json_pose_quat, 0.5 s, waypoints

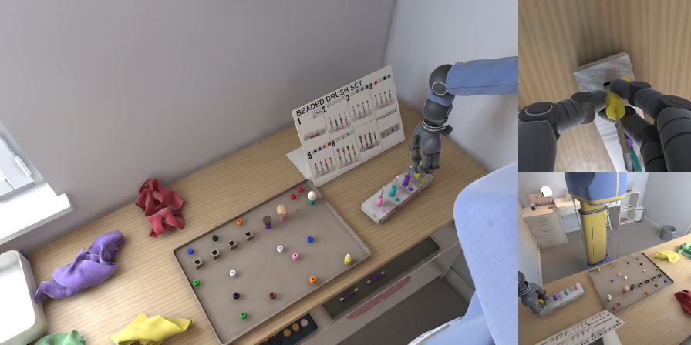R 540 -742 79, -5 4 -100, -92 39 6, 0, tips 0 -7 173, 15 15 177, -15 2 174. Base. Camera 133 215 1258, 50 -35 -79, -64 -77 -6
{"arm": {"position": [0.540, -0.742, 0.079], "rotation": [0.009, 0.549, -0.835, -0.032], "gripper": 0.000, "thumb": [0.000, -0.007, 0.173], "index": [0.015, 0.015, 0.177], "middle": [-0.015, 0.002, 0.174]}, "base": [0.000, 0.000, 0.000]}

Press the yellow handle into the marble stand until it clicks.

{"arm": {"position": [0.539, -0.742, 0.066], "rotation": [0.008, 0.549, -0.835, -0.031], "thumb": [0.000, 0.016, 0.160], "index": [0.015, -0.009, 0.168], "middle": [-0.015, -0.010, 0.168]}}
